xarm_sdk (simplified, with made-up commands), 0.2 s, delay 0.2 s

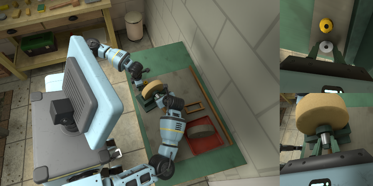R 509 141 975, -14 65 -75, 98 21 0, 27. L 430 316 884, 1 0 -100, -2 -100 0, 44. Base. Camera 289 -301 1922, 11 47 -87, 94 -33 -6
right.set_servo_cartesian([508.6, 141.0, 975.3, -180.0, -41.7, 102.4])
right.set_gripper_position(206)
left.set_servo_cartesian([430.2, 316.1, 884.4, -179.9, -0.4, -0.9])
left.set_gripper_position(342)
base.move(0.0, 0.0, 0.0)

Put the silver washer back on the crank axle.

right.set_servo_cartesian([507.0, 146.2, 975.3, -179.8, -41.9, 102.1])
right.set_gripper_position(3)
left.set_servo_cartesian([430.1, 317.4, 889.4, -180.9, -0.4, -0.5])
left.set_gripper_position(301)
base.move(-0.1, 0.2, 0.0)
